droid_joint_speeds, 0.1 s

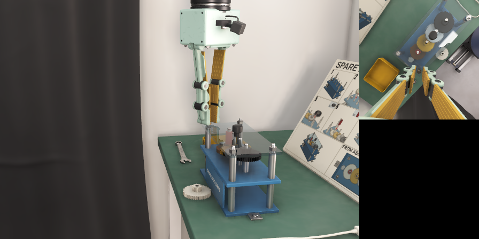R joints 40 48 85 0 47 107, 708 -571 157, 0 0 -100, -54 84 0, 20. Torso joints 202. Base. Camera -143 -348 370, 95 -17 -25, -18 -98 0

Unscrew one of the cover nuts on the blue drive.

[0.00, 0.00, -0.01, 0.01, 0.01, 1.50, 1.00, 0.000, 0.000, 0.000, 0.00]
